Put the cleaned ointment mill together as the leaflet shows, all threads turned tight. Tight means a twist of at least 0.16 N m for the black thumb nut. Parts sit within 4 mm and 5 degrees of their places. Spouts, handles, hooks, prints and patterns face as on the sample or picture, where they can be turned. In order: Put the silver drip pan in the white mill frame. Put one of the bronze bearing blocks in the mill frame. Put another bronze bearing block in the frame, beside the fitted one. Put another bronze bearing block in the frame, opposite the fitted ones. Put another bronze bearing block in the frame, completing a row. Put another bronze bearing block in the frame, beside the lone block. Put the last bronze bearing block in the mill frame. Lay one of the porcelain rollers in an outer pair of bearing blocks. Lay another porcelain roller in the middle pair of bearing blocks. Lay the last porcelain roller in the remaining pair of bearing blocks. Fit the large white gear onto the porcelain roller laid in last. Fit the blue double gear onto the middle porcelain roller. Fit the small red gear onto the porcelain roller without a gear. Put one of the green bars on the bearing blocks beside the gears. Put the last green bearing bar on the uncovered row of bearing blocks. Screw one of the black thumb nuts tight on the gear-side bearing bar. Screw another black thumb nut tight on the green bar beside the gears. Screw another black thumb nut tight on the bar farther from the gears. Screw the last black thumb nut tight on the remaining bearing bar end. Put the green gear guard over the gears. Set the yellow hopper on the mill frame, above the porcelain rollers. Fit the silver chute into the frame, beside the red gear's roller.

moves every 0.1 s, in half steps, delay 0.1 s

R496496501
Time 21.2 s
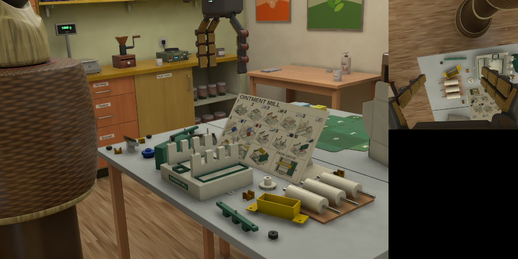C516 R514536491500600500452500588132e443390503

B502500500
B508501500
B516502500
B524502500
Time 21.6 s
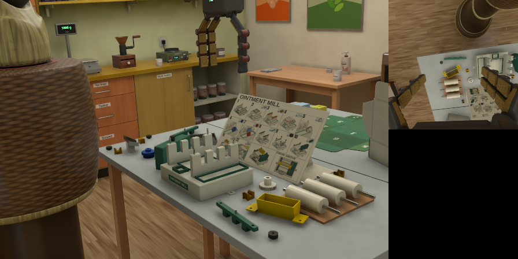C516 R515535492500600500452500588132e444390504

B530503500
B534503500
B536503500
B537504500
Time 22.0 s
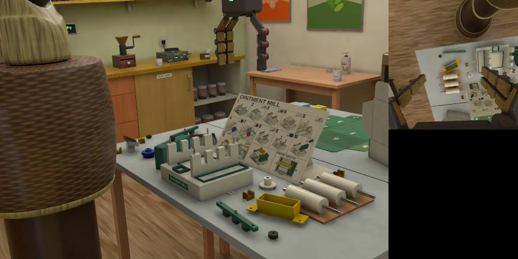C516 R527536500500600500452500588132e454391511

B536504500
B533503500
B528502501
B522502501
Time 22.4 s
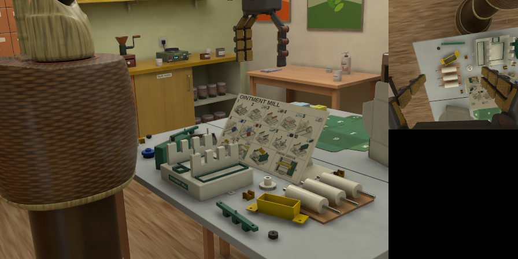C516 R541536509500600500452500588132e469390521

B514502500
hold
hold
hold
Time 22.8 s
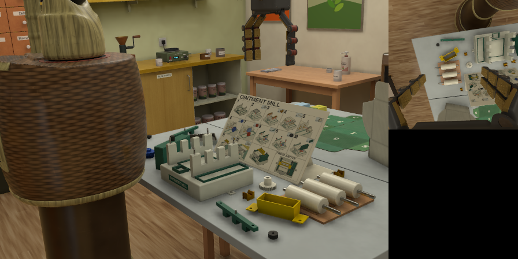C516 R543536511500600500452500588132e471390523

hold
hold
hold
hold
